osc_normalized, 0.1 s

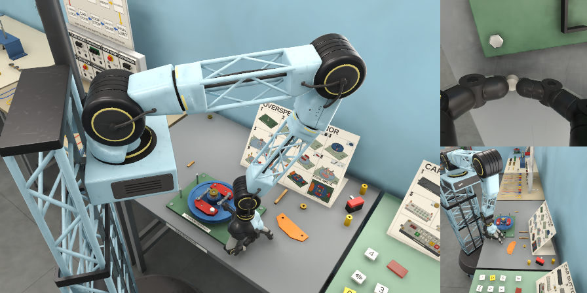R 383 -17 21, 1 0 -100, 89 45 1, 7, tips 0 -18 158, 30 106 171, 0 13 160, -30 104 172. Base. Camera 132 -741 1151, 17 73 -66, 97 -22 0

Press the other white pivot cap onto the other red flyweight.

[0.016, 0.070, 0.060, -0.006, -0.008, -0.056, 1.00, 0.000, 0.000, 0.000, 0.000, -0.020, 0.016, 0.000, -0.006, 0.000, 0.000, -0.006, 0.001, 0.000, 0.000, 0.000]
